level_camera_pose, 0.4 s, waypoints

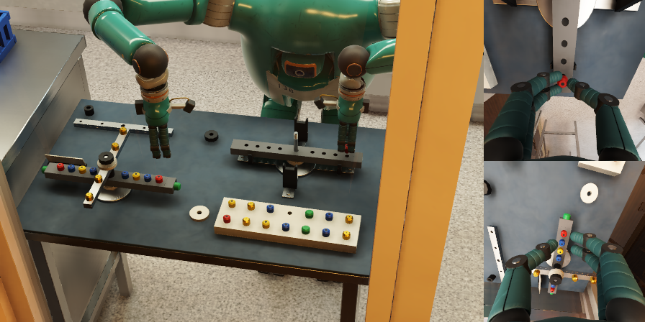R -222 1151 1351, 1 100 0, 3 0 -100, 19, tips 0 -19 146, 12 17 147, -12 17 147. L 207 1222 1427, -1 100 -2, 21 2 98, 7, tips 0 12 145, 12 -11 146, -12 -11 146. Base. Camera 1303, -2 66 75, 100 4 0
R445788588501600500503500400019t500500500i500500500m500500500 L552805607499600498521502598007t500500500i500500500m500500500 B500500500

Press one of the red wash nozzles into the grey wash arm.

R445788588500600500503500400019 L552806607500600499522501598000t500491496i500507497m500507498
